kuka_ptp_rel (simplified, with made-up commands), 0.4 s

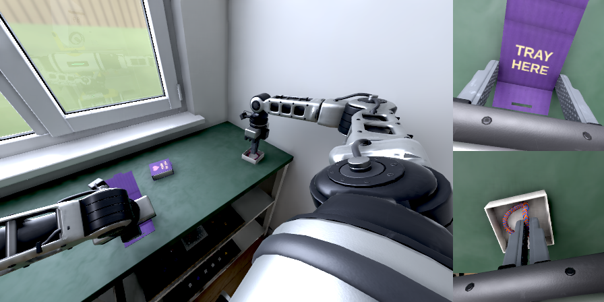R joints 57 87 -64 86 89 -83 -4, 368 -543 33, 0 0 -100, 6 -100 0, 5. L joints 90 7 -106 104 55 -75 94, 432 -58 19, 48 -9 -87, -19 -98 0, 73. Torso joints 272. Base. Camera 99 -65 421, 54 -60 -59, -74 -67 0

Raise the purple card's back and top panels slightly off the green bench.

R: PTP_REL {A1 -0.25, A2 -0.07, A3 -0.12, A4 -0.72, A5 0.19, A6 0.34, A7 -0.69}
R: GRIP(14.9)
L: PTP_REL {A1 -1.08, A2 -2.42, A3 -8.27, A4 8.99, A5 -24.90, A6 -9.02, A7 17.38}
L: GRIP(70.3)
SET_torso({t1 -4.9})
